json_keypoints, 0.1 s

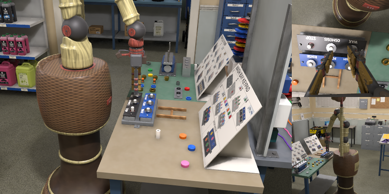R 374 -81 931, 1 0 -100, -27 96 0, 43. Base. Camera 736 -1306 1498, -22 87 -43, 97 26 2
{"arm": {"points": [373.6, -80.7, 1050.7, 382.8, -111.1, 930.8, 365.7, -50.9, 930.6]}, "base": [0.0, 0.0, 0.000]}

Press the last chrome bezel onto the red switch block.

{"arm": {"points": [365.5, -21.7, 1049.7, 374.8, -53.4, 929.6, 356.4, 10.9, 929.9]}}
